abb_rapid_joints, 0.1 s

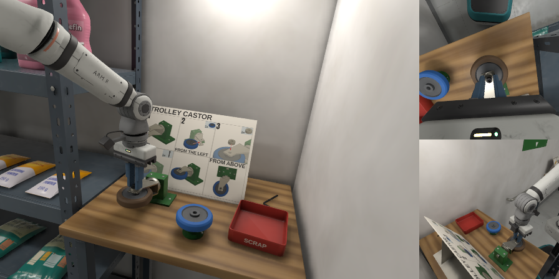R joints -3 19 106 0 55 -6, 551 23 106, 0 0 -100, -15 99 0, 18. Torso joints 423. Base. Camera 148 -485 469, 79 53 -32, 58 -81 10
MoveAbsJ [-2.7,18.9,105.8,0.0,55.2,-5.8], vmax, fine, tool0;
g_MoveTo 18.4;
Set_torso [422.5];
Set_base [0.0,0.0,0.0];

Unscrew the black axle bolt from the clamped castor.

MoveAbsJ [-2.7,18.9,105.8,-0.1,55.2,25.1], vmax, fine, tool0;
